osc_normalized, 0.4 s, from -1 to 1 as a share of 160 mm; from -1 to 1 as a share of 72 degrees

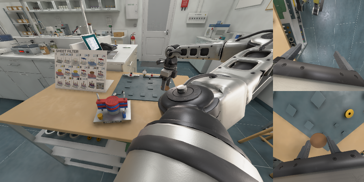R 146 -594 895, 0 -1 -100, -24 -97 1, 54. L 406 224 1171, 0 0 -100, 0 100 0, 110. Base. Head -62 36. Camera 81 -77 1212, 38 -71 -59, -88 -47 0

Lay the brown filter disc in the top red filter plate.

[0.222, 0.260, 0.113, -0.002, 0.001, -0.007, 0.19, 0.000, 0.000, 0.000, 0.000, 0.000, 0.000, -1.00, 0.000, 0.000, 0.000, 0.000, 0.000]
